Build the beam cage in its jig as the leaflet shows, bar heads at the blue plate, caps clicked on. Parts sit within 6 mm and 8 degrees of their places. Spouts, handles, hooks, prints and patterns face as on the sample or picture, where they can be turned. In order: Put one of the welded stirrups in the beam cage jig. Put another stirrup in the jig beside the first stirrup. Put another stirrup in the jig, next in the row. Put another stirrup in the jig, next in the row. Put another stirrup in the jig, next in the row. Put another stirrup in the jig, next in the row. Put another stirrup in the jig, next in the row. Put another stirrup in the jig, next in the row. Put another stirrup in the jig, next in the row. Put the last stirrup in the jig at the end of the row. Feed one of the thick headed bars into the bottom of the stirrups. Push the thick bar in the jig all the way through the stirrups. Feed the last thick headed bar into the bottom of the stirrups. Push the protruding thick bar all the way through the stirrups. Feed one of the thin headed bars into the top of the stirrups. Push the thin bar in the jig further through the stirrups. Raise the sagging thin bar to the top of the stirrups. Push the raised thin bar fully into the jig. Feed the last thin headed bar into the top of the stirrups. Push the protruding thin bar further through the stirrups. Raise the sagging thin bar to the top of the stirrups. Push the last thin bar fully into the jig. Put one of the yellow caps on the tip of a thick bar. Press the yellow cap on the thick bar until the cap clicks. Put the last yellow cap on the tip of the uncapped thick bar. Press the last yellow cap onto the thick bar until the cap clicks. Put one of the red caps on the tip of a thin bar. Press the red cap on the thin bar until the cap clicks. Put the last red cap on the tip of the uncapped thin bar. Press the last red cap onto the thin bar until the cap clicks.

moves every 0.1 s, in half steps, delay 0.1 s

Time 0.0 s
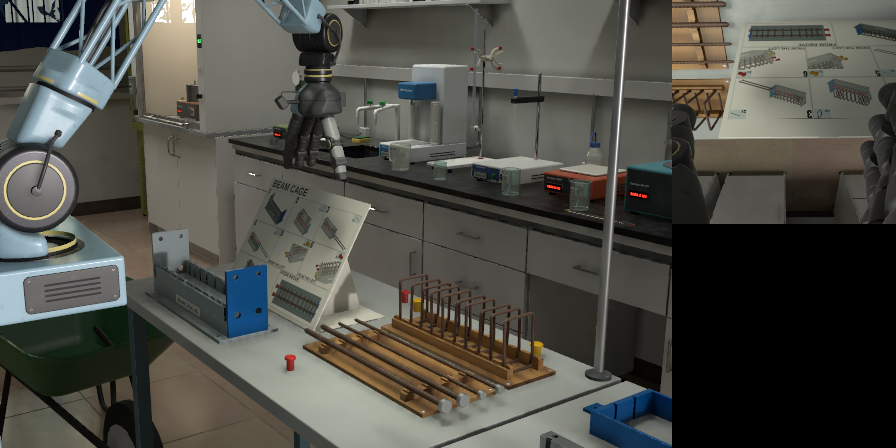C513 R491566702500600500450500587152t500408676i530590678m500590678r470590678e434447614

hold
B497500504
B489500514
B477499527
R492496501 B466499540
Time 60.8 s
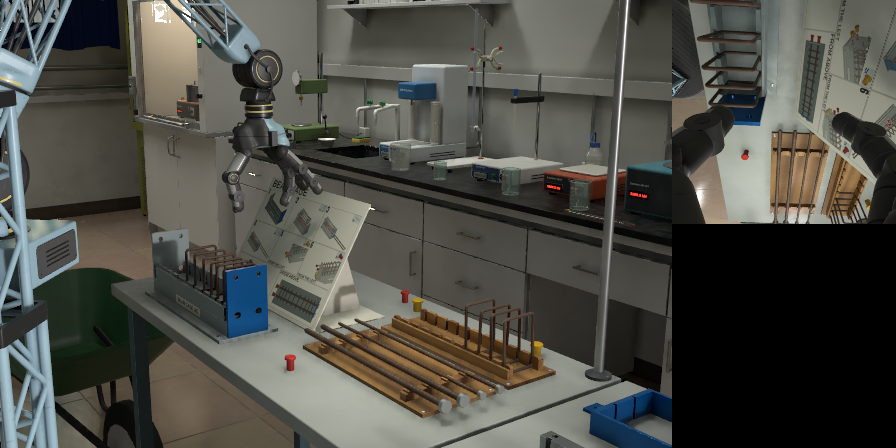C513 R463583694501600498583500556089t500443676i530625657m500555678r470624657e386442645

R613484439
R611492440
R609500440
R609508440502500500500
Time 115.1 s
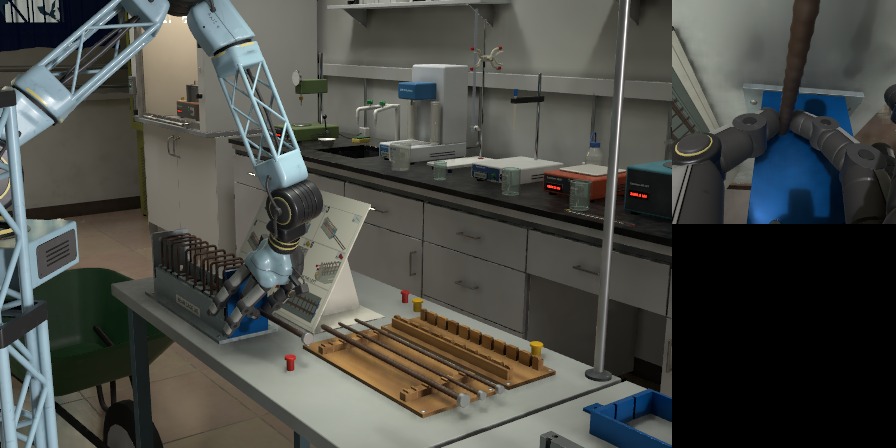C513 R461637666473588538419500441004t500486675i530594676m500513678r470598675e429471651

Rt500499500m500500501
Rm500501500
hold
Rt500499500m500500499
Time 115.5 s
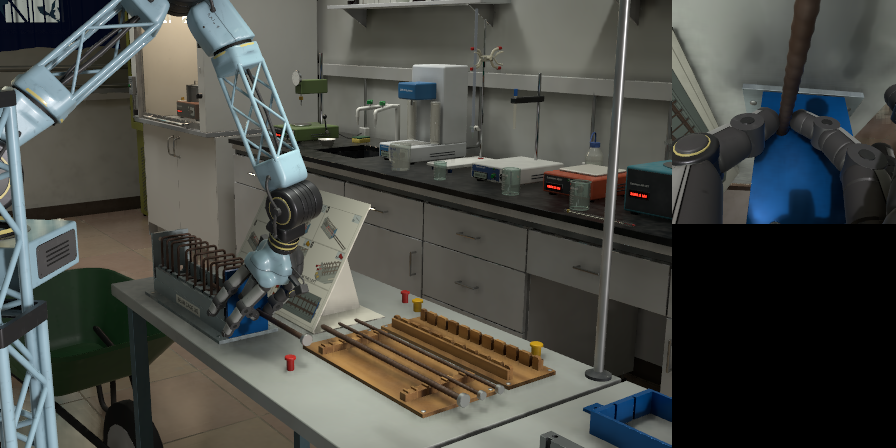C513 R461637666473588538419500441009t500484675i530594676m500516679r470598675e429471651

Rt500497500m500502499
Rt500493500i500510495m500506499r500509495
Rt500492500i500517491r500515491
Rt500492501i500517491m500504500r500516490
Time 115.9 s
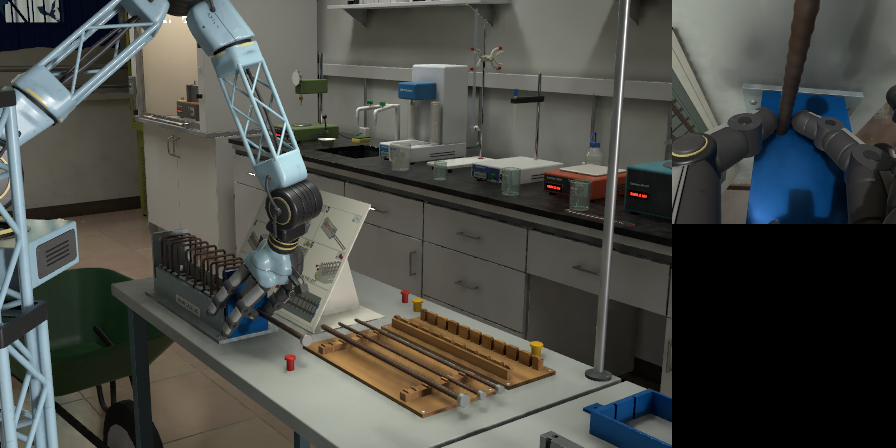C513 R461637666473588538419500441015t500481675i530599674m500519678r470602673e429471651

R502496500t500493501i500519487m500501500r500514490
R506482491t500494501i500514490r500512491
R516468475t500499500i500511491r500510492
R528460452t500503500i500506495
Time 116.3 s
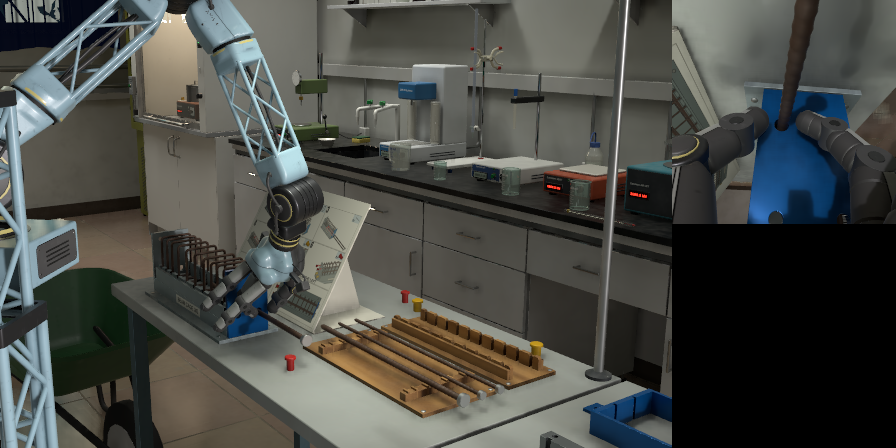C513 R462634665473588538419500441024t500474676i530620661m500521678r470620661e428470650

R537462432r500503497
R544478419500502500500
R547494412r500501499
R549502408498502500500r500504497
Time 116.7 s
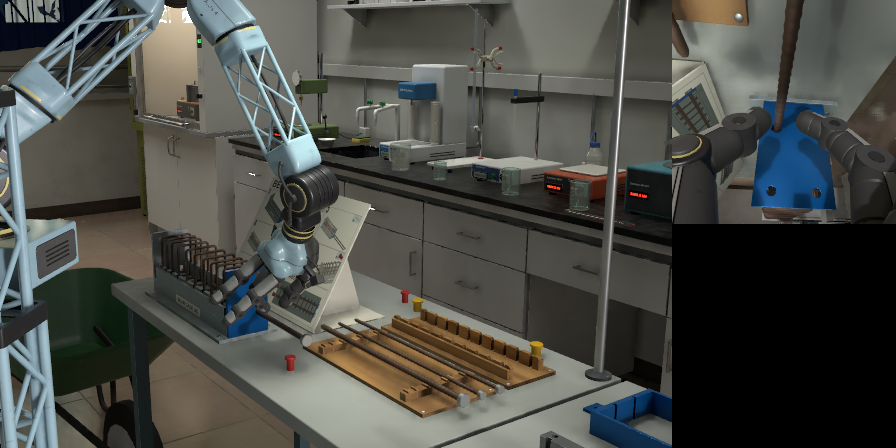C513 R472628647473589538418500442021t500477676i530624657m500521678r470622660e431469642

R549502408498502498500
R547502408500504498500r500502498
R547506410
R544518415498502500500
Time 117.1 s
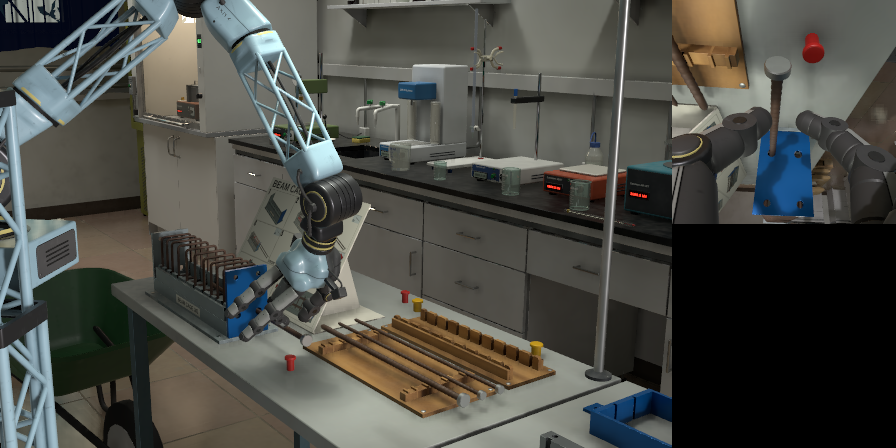C513 R481628630474589538417501444021t500477676i530624657m500521678r470625657e437472635

R536530431498502500500
R516540467
R498542500
R482528526
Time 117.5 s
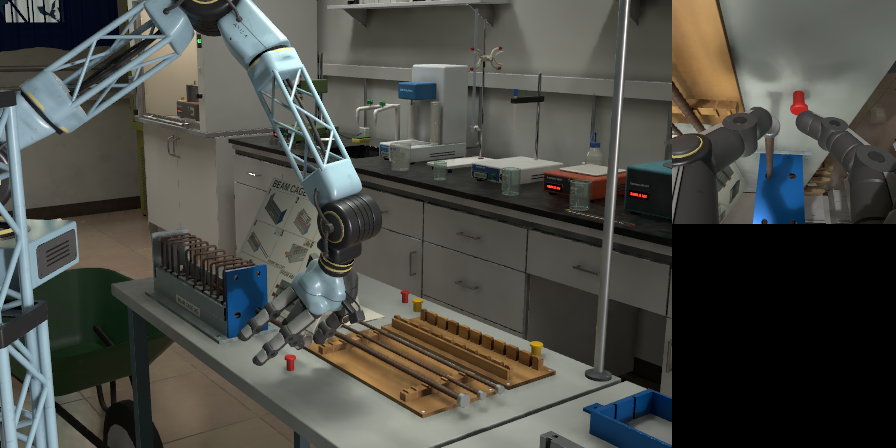C513 R487635618474589538417500444021t500477676i530624657m500521678r470625657e445480629

R473508539
R464500547
R458498558
R456500563
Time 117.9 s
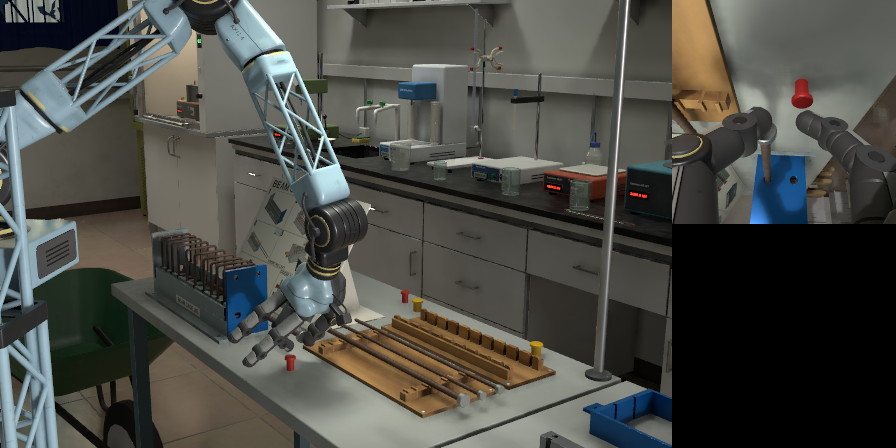C513 R479638628475589538417500445021t500477676i530624657m500521678r470625657e443478634

R454500561
R456498559
R456498559
R456500561t500501500
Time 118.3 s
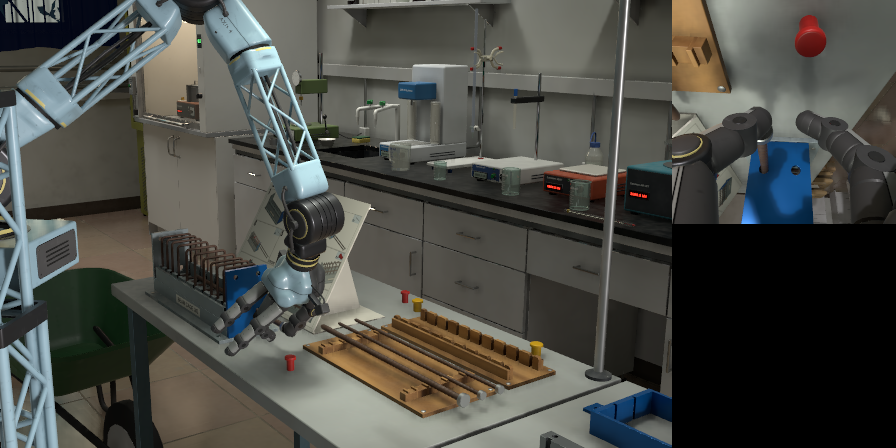C513 R470638642475589538417500444021t500476676i530624657m500521678r470625657e437474640

R457498556
R464498549
R471500540
R477500531
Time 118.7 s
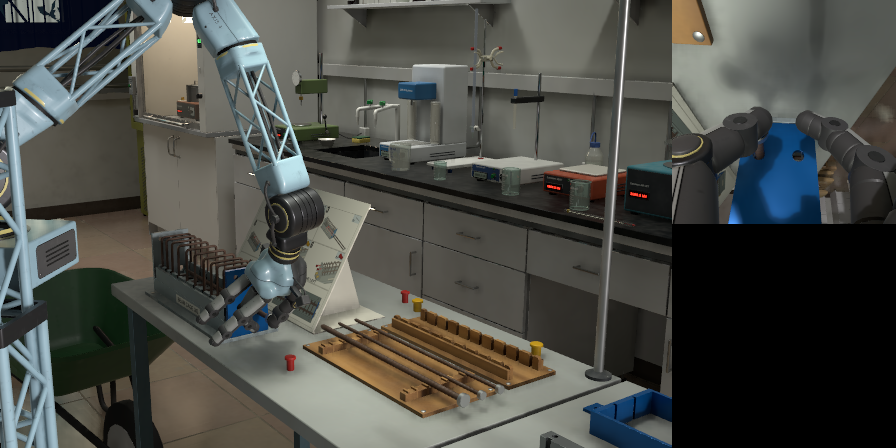C513 R462638652475589538417500444020t500477676i530624657m500521678r470625657e432471645

R484498523
R490498514
hold
hold
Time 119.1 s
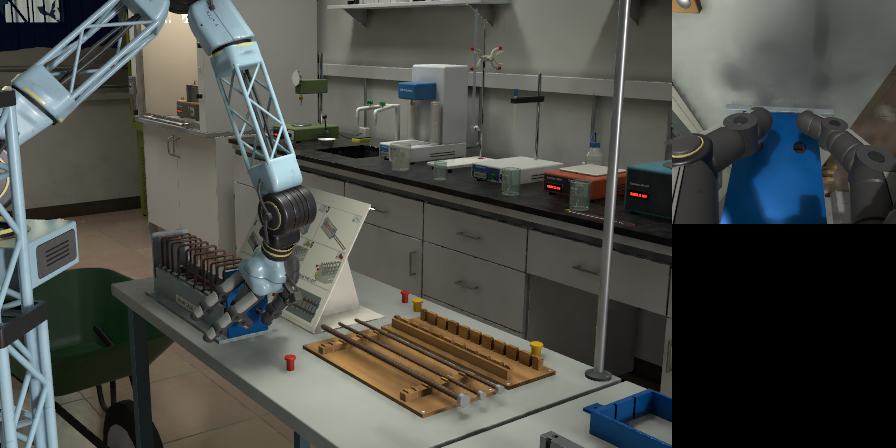C513 R459638656475589538417500444020t500477676i530624657m500521678r470625657e431470646

hold
R494500511
R488500523
R485500527
R485500521
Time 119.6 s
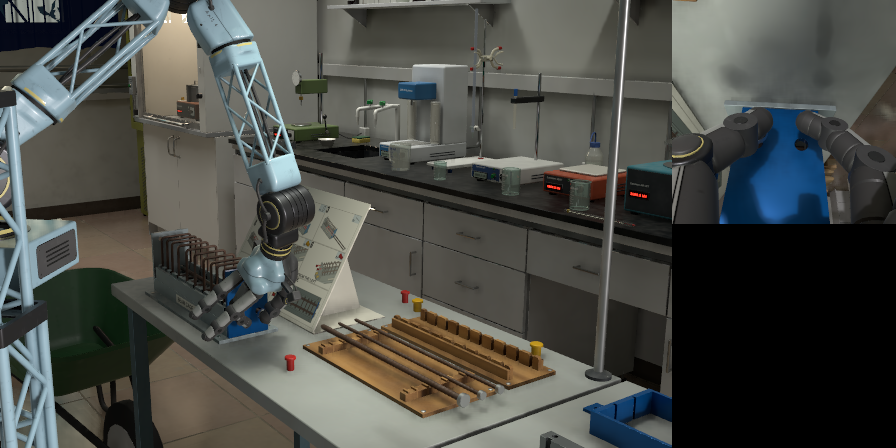C513 R458637659475589538417500444020t500478676i530624657m500521678r470625657e429470647

R490500514t500499500
R494500511
R496500509
hold
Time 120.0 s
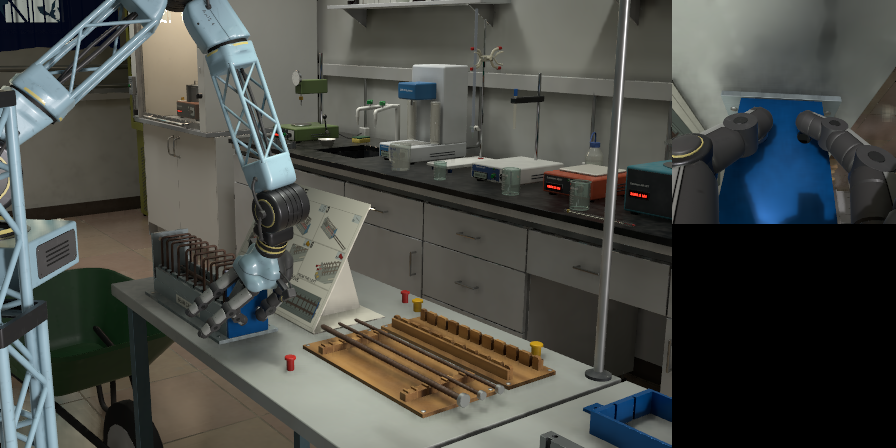C513 R456638661475589538417500445020t500478676i530624657m500521678r470625657e428469648

hold
R506494489t500501500m500497499
R519490472t500504499i500496503m500493498r500496504
R540484452t500507498i500493506m500490497r500493506
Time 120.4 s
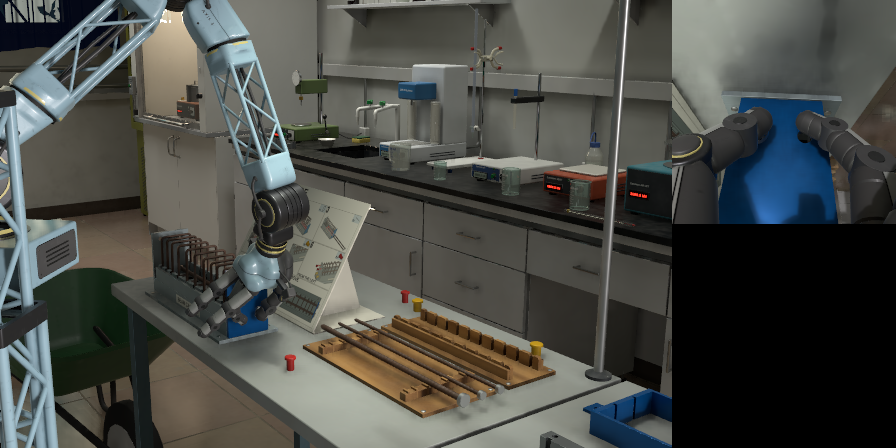C513 R457637660475589538417500445019t500478676i530624657m500520678r470625657e429469647

R557482441500500498500t500500501i500501499m500501501r500501499
R568478437t500498501i500504497r500503497
R575476440500500498500m500506502
R581476443499500496500
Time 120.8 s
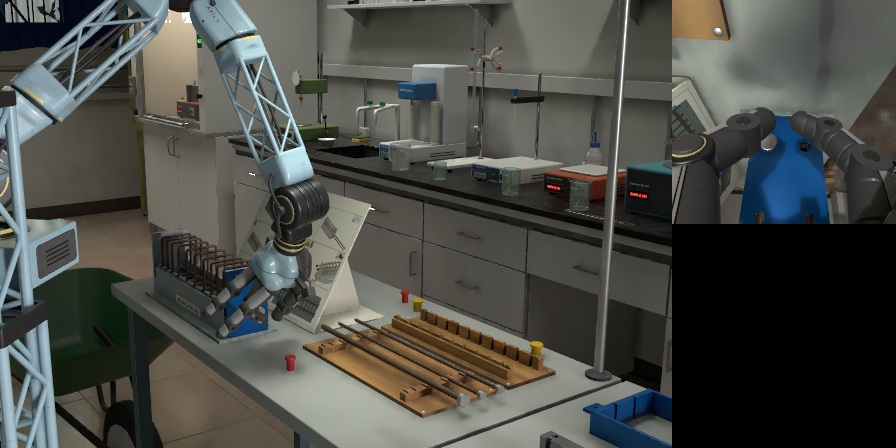C513 R468633649476589538417501445014t500480675i530623659m500517677r470623659e432470643

R584476444
R582476447
R582476449499500496500
R584476448
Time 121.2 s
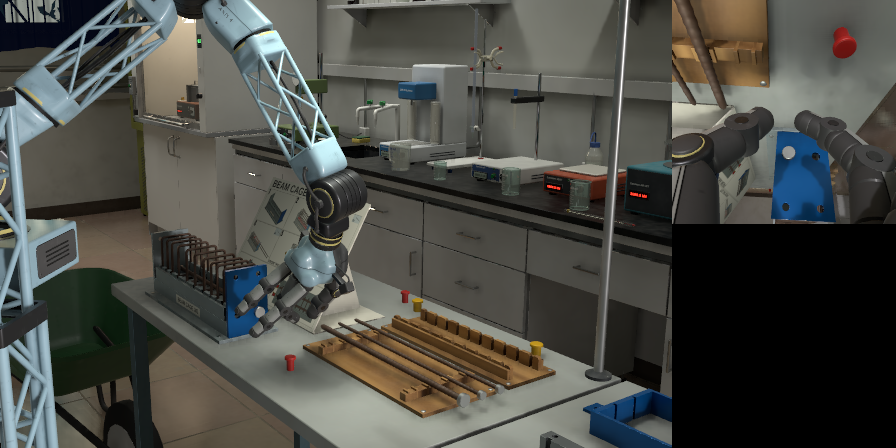C513 R486628637477590537417502444018t500478676i530625657m500520678r470625657e437473638

R584476446
R582480449499500496500
R585482450
R584488448
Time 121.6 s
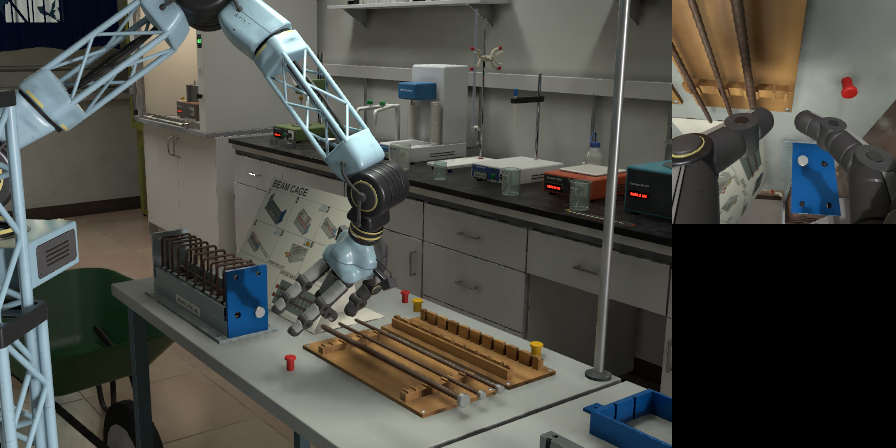C513 R507622624479591537417503444018t500478676i530625657m500520678r470625657e445480631

R582502447499502496500
R571526455
R555544466501500496500
R533550480
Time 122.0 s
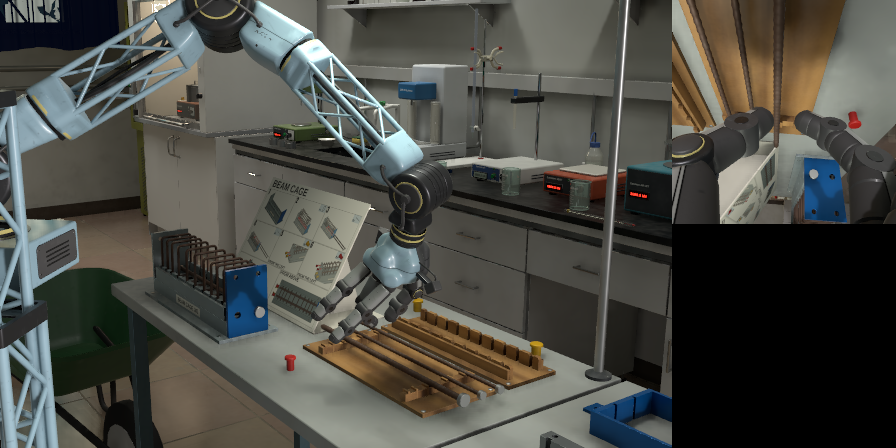C513 R522623615480591536417504444018t500478676i530625657m500520678r470625657e452488626

R513542492
R502522498
hold
hold
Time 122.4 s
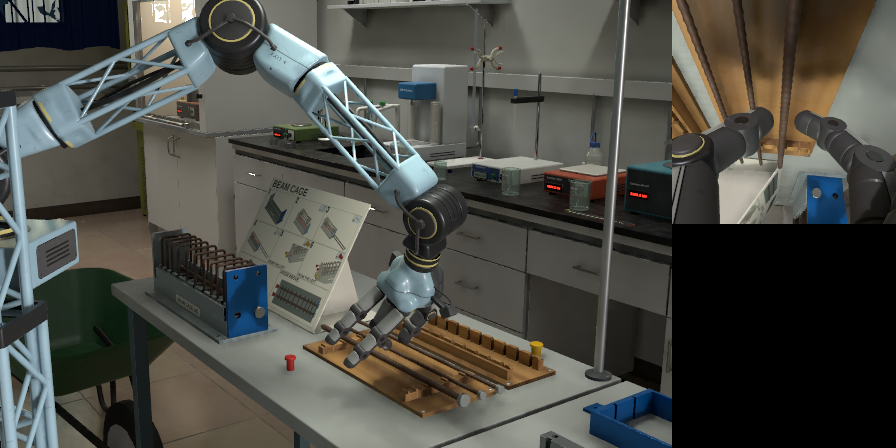C513 R526632612481591537417505444018t500478676i530625657m500520678r470625657e457496623

hold
R498500502
hold
hold
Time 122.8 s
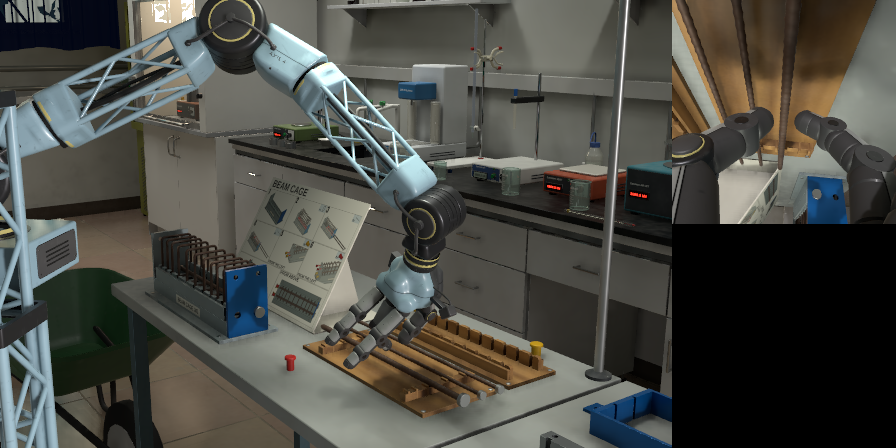C513 R526632612481591537417505444018t500478676i530625657m500520678r470625657e457496623

R498498502
hold
hold
hold
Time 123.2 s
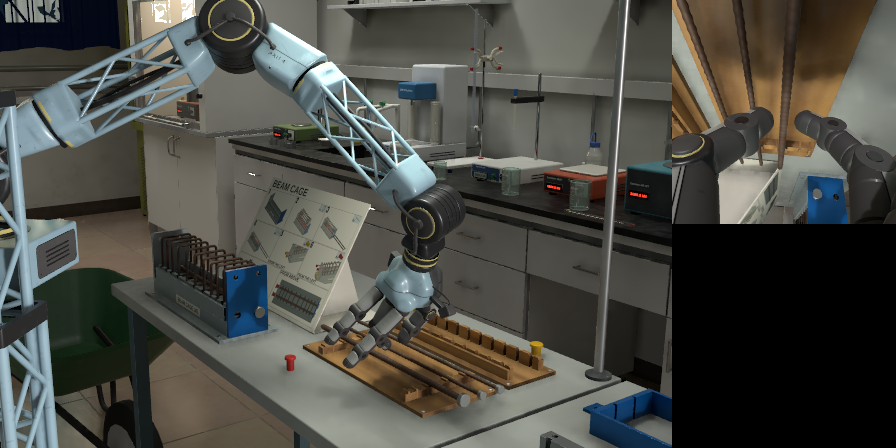C513 R526632612481591537417505444018t500478676i530625657m500520678r470625657e456495623

R500518500
R500534500
R500540500498502500500
R500534500
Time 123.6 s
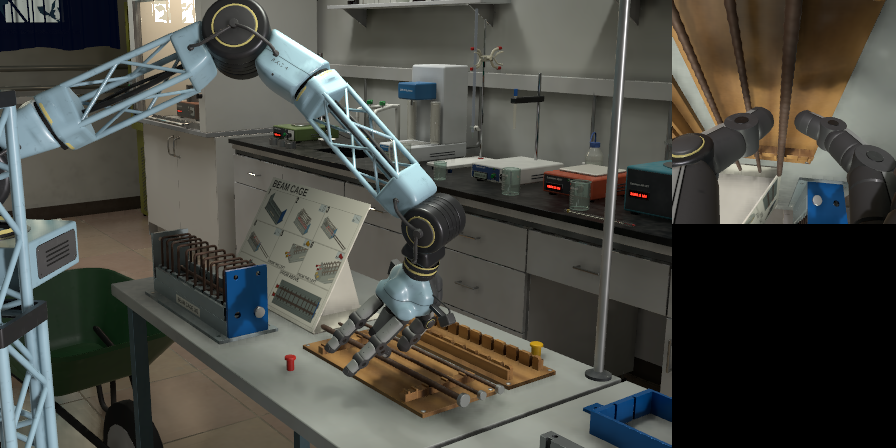C513 R526638612481591536417505445018t500478676i530625657m500520678r470625657e458499623

R498532500500500498500
R500526500
R500516500
hold
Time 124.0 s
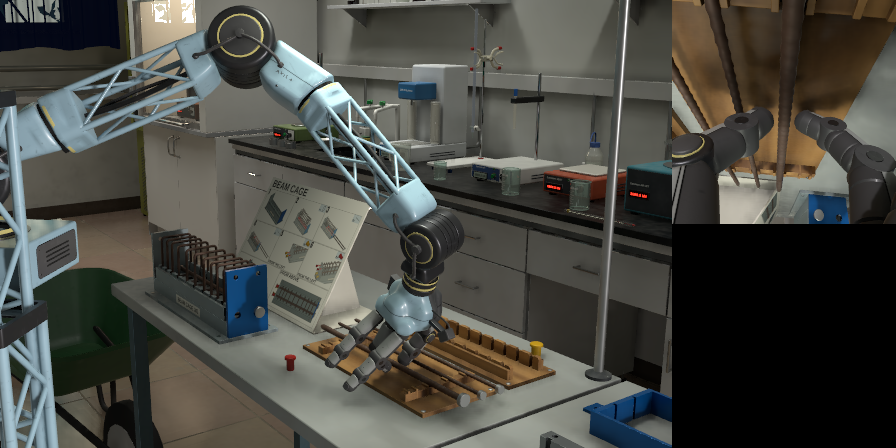C513 R526643612482591536417505445018t500478676i530625657m500520678r470625657e460502623

hold
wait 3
R500498498
hold
hold
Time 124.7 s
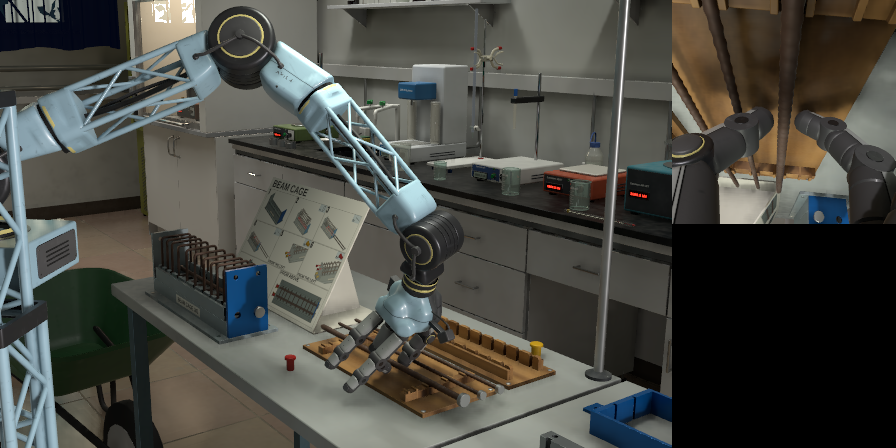C513 R526643612482592536417505445018t500478676i530625657m500520678r470625657e460502623

hold
Rt500503500m500497500
Rt500505500m500495500
hold
Rt500505500m500495500
Rt500505500m500495500
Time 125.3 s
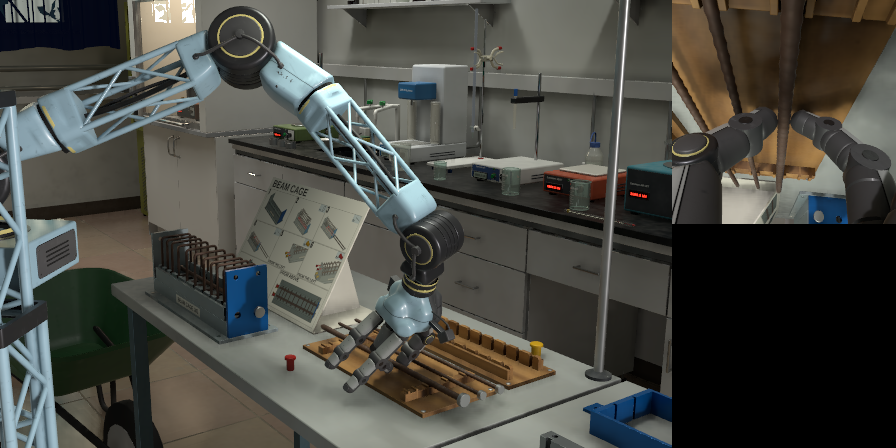C513 R526643612482592536417505445010t500482676i530625657m500516678r470625657e460502623

Rt500501499m500498499
Rt500510496i500498502m500484493r500496503
Rt500519490i500494505m500470483r500493506
Rt500526486i500491508m500461477r500493506
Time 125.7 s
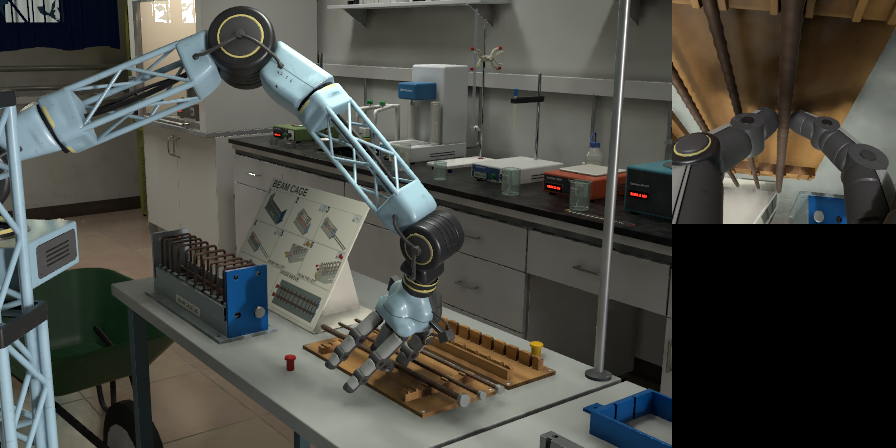C513 R526643612482591536417505445006t500484675i530623659m500513678r470621659e460502623

Ri500492507r500492506
Ri500492506r500492506
R500496498t500524488i500492506r500492506
R500494498i500494504r500492505
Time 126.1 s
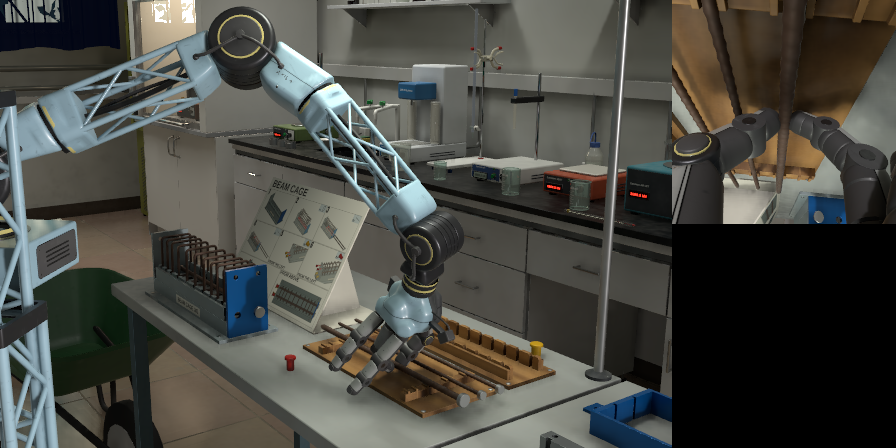C513 R526643612482592536417505445005t500485675i530611669m500513677r470612667e460502623

R500490500i500498501r500492505
R498488500r500492505
R498486500i500502499r500492505
R498480500r500492504
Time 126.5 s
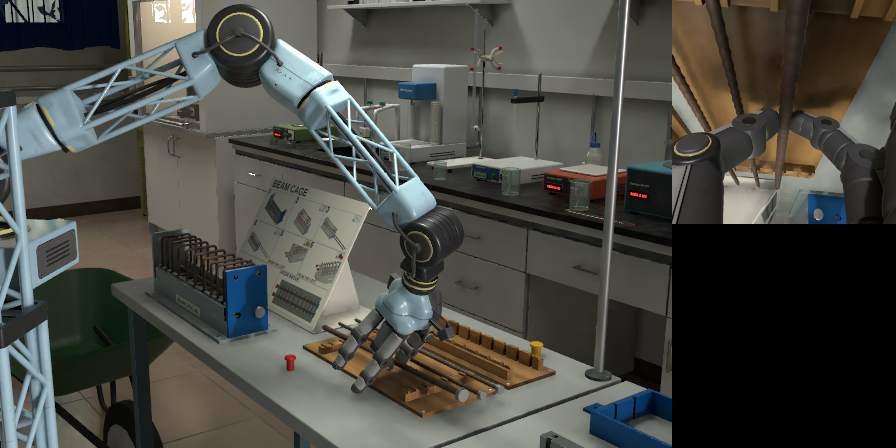C513 R526642612482592536417505445005t500485675i530604673m500513677r470604672e459502623

R500470498
R495464495500500502500
R488464492r500497501
R480466489502500502500
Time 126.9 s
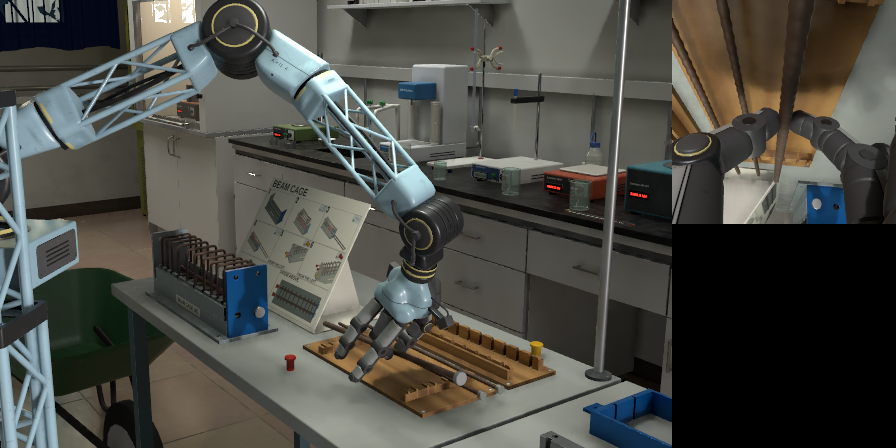C513 R525635611481591536417505445005t500485675i530607671m500513677r470597675e457497623

R471466483503500504500
R459474475
R452484470501500504500
R443498467501500506500
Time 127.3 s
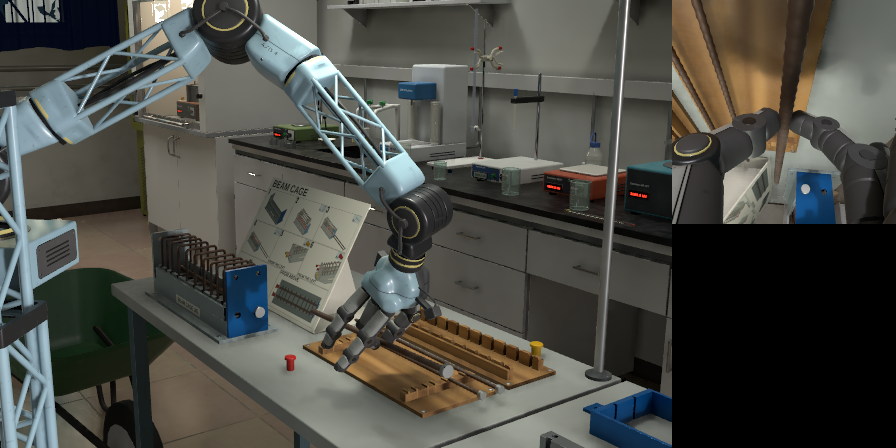C513 R518630607480591537417504445005t500485675i530607671m500513677r470595676e455491622

R439508466503500506500
R437516469503500506500
R439520474501498506500
R442520482501498506500
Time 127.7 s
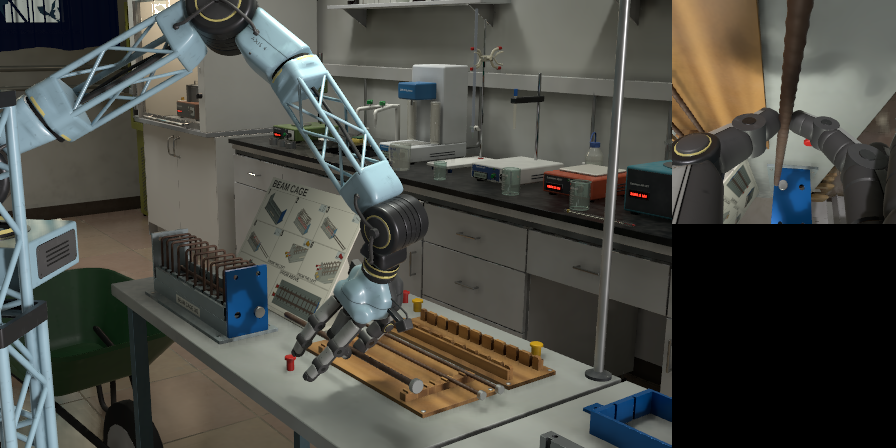C513 R503633600476589538417502445005t500485675i530607671m500513677r470595676e453487618

R449518487
R457512489
R468508493500500502500
R479504498
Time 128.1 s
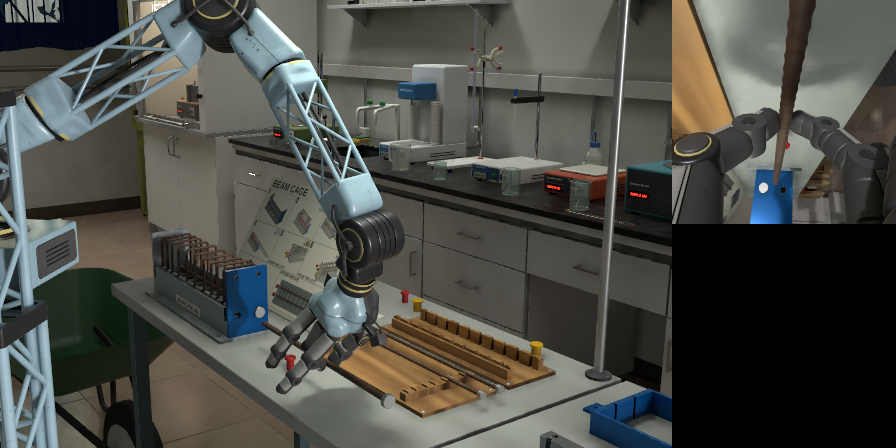C513 R494637597475589539417501445005t500485675i530607671m500513677r470595676e452486616

R487502498500500502500
R494498499
R498498500
R500498502
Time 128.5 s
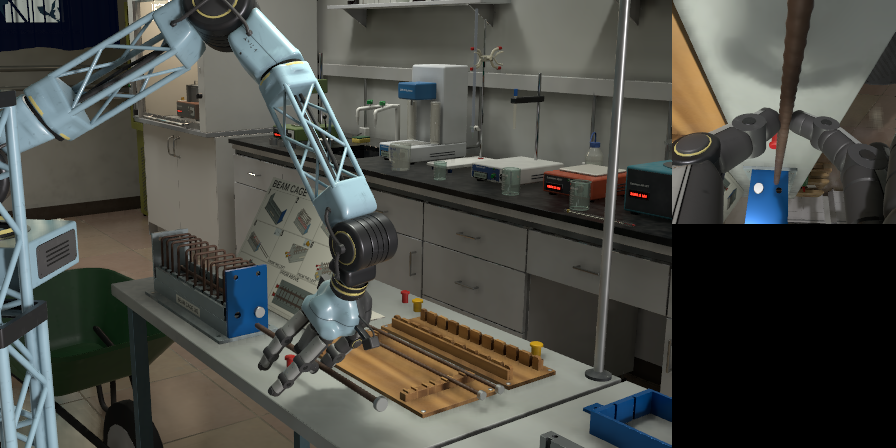C513 R492637597475589539417500445005t500485675i530607671m500513677r470595676e452486616

hold
hold
R486496513
R474496527
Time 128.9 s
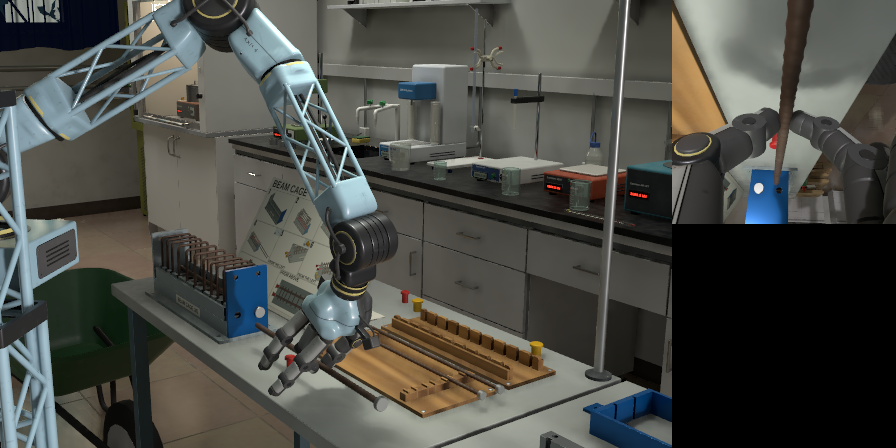C513 R492638598474589539417500445005t500485675i530607671m500513677r470595676e452486616

R466494537
R466496537
R471496534
R477496529
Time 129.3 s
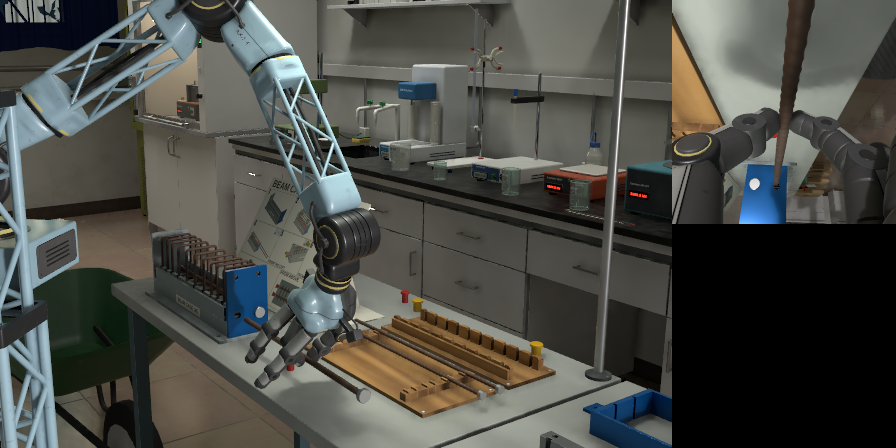C513 R484637606475589539417500445005t500485675i530607671m500513677r470595676e448481621

R482496522
R487498517m500461476
R488498514
R490498514
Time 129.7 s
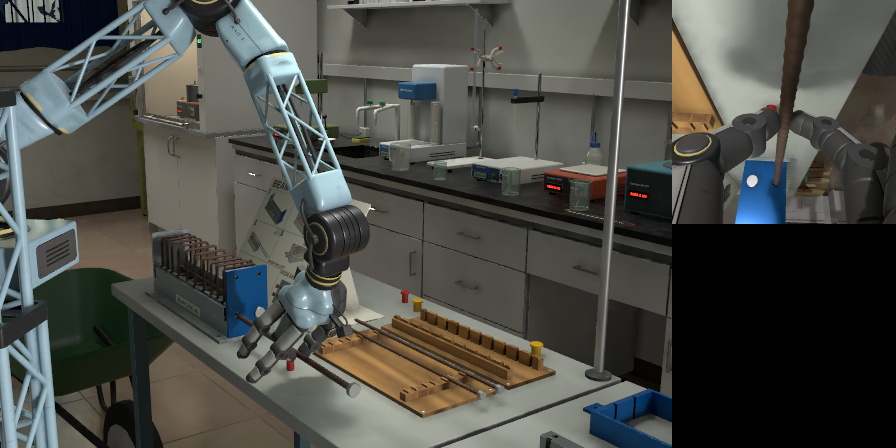C513 R481637610475589539417500445005t500485675i530607671m500513677r470595676e447479623

R494496509
hold
hold
hold
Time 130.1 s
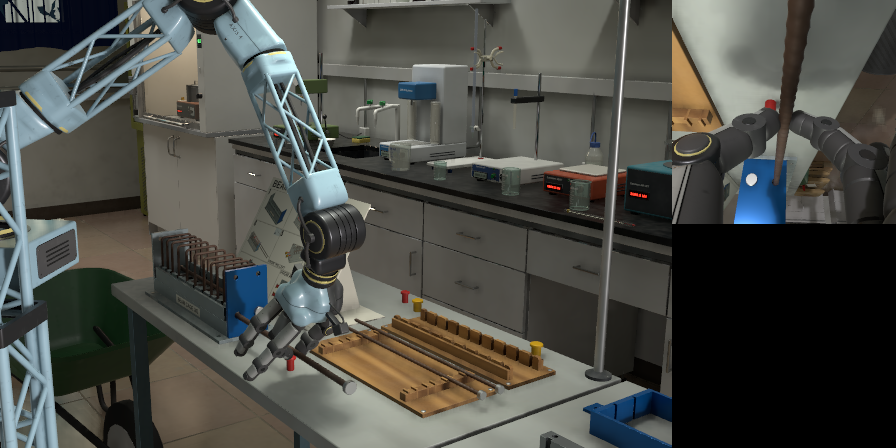C513 R480637611475589539417500445005t500485675i530607671m500513677r470595676e446479624

R495498515500498500500
R489496530500496500500
R487496539500496500500
R483496540500496500500
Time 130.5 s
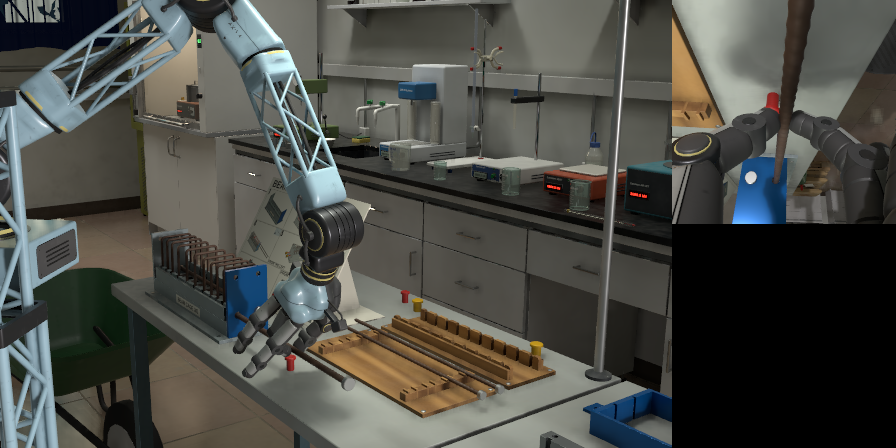C513 R478637617474589538418500443005t500485675i530607671m500513677r470595676e444478627

R474496547
R464496559
R457498565
R455498567
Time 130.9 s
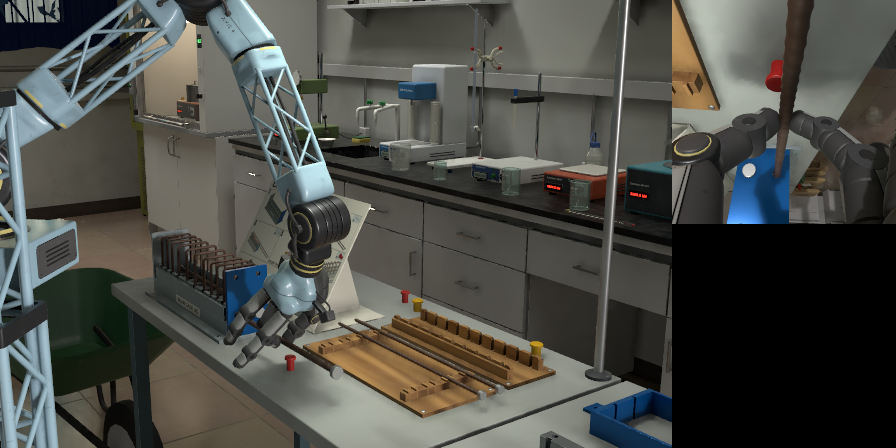C513 R473636627474589538418500442005t500485675i530607671m500513677r470595676e441475631

R455498567
R455496567
R455498565
R457498567
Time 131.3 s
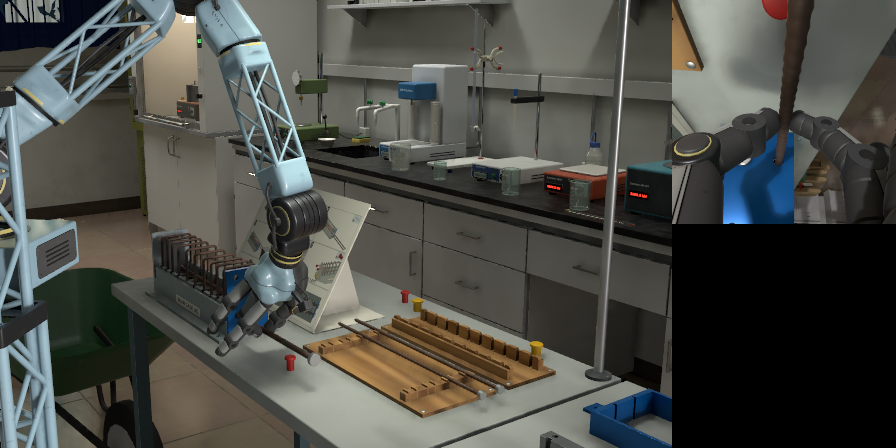C513 R463636642474589538418500442005t500485675i530607671m500513677r470595676e435471638

R457498567
R457498565
R463498553
R474496537
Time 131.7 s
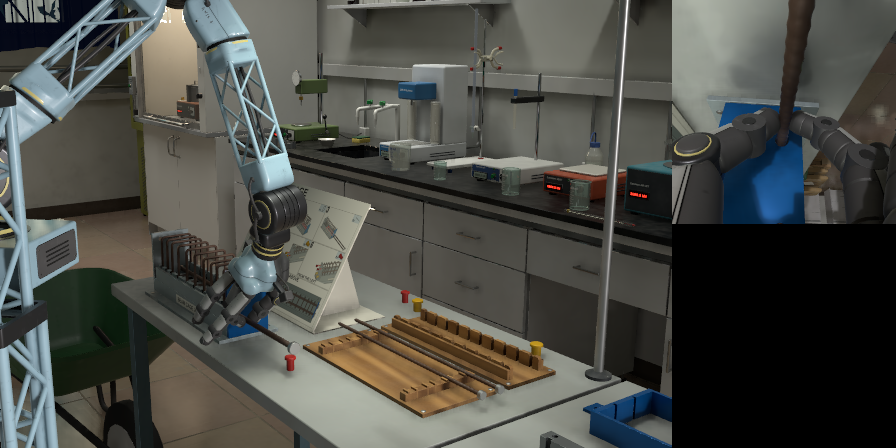C513 R453637656474589537418500442005t500485675i530607671m500513677r470595676e430468644

R487496521502500502500
hold
hold
R500498500
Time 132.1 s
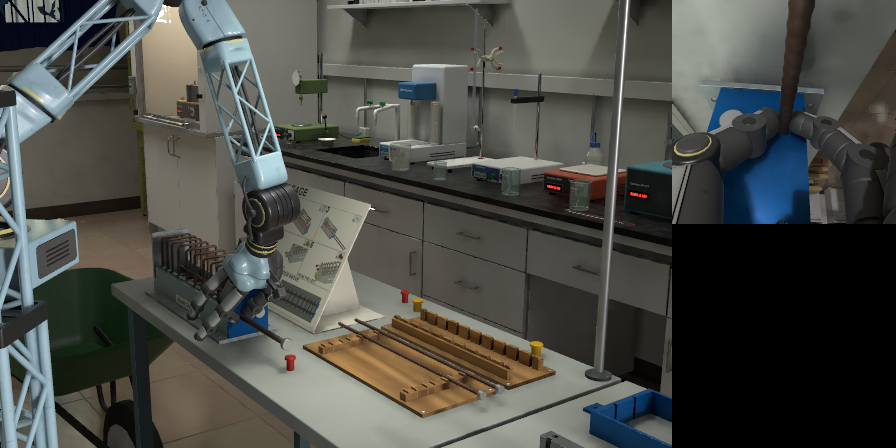C513 R451637660473589538418500442005t500485675i530607671m500513677r470595676e428467646

R498500500t500518492m500469484
Rt500506498i500501500m500489496
Rt500499500m500500501
Rm500500499
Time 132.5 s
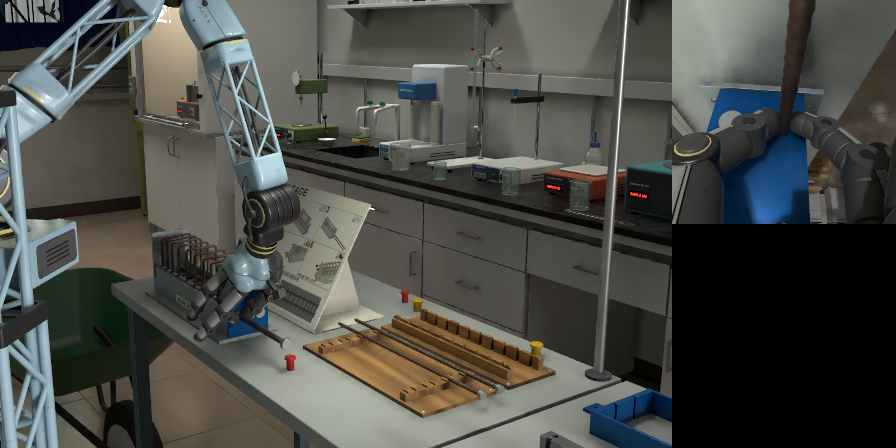C513 R451637660473588538418500442006t500485675i530607671m500514678r470595676e428468646

Rt500499500m500500499
Rt500499500i500499501m500500499
Rt500497500i500500501m500502499
Rt500495500i500499501m500503499
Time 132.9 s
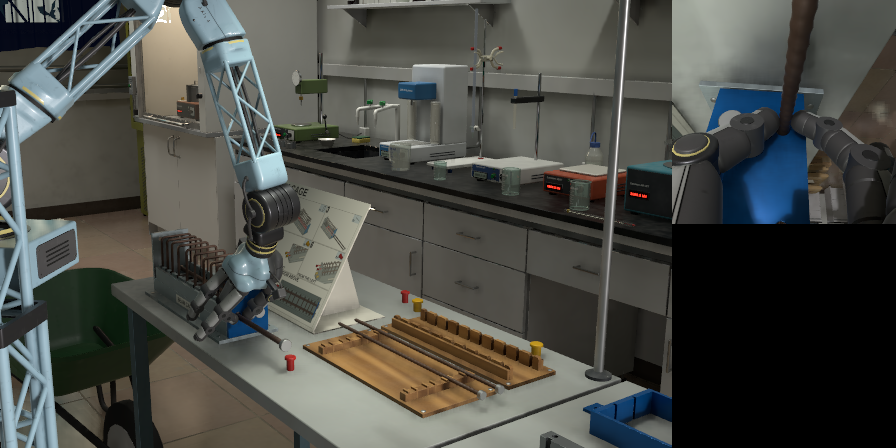C513 R451637660473588538418500442010t500484675i530607671m500517678r470595676e428468646

hold
Rt500495500
R502496500
R506482491m500499500
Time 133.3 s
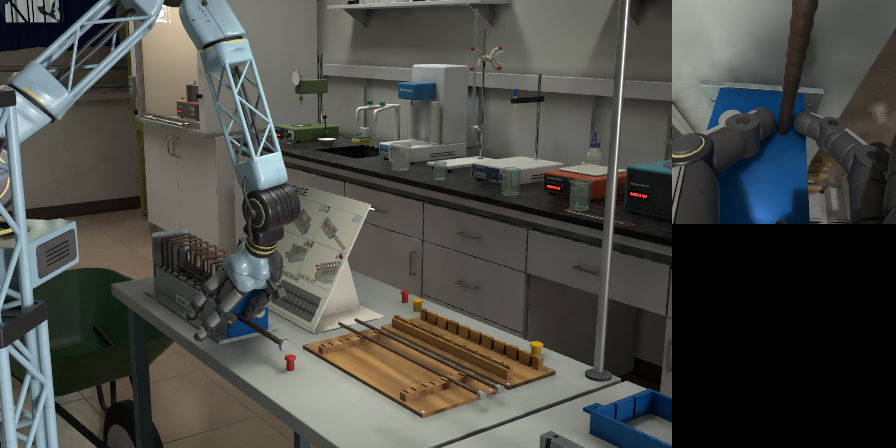C513 R451636660473588538418500442016t500480675i530606671m500519677r470595676e428468646

R514466475t500499500i500504498m500500501r500505498
R526460453t500500501i500508494m500501501r500517491
R539464432i500514489r500520488
R544478417498500500500t500500501i500512491r500518488
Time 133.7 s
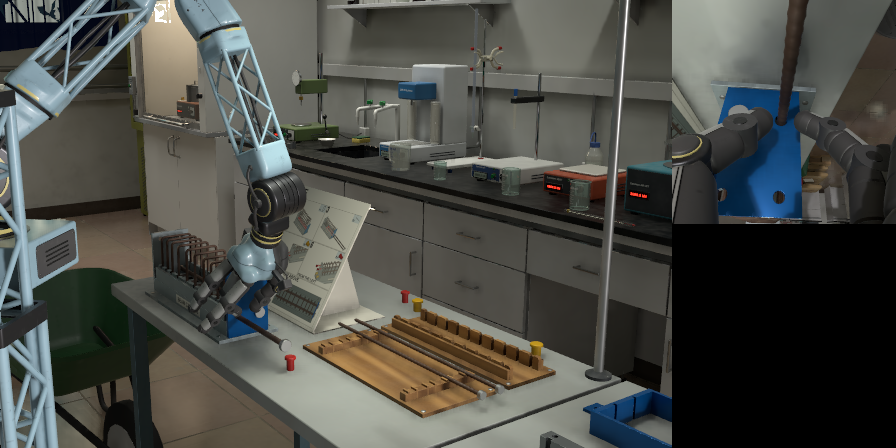C513 R455629652473588538418500442018t500478675i530609670m500519678r470605671e426464643

R545494409498502500500m500501500r500514490
R545502409r500510493
R547504408500502498500i500505496r500506495
R545502409i500505495
